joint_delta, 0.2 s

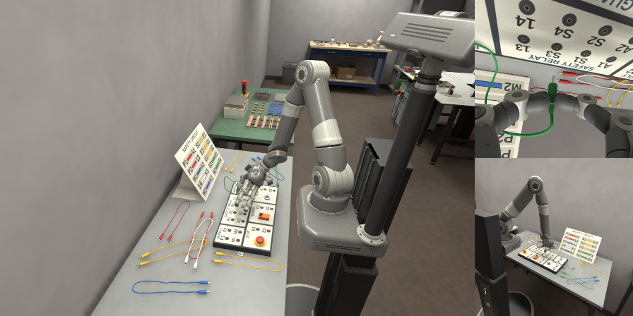R joints 67 31 13 141 -68 -35 -69, 426 -230 977, 62 13 -78, -19 98 1, 4, tips 0 -17 158, 30 120 161, 0 11 161, -30 126 155. Torso joints 875. Base. Camera 303 886 1844, 10 -85 -51, -99 -13 2

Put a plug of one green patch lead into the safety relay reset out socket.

R477558479490577481380496t500511494i500500500m500481487r500500500
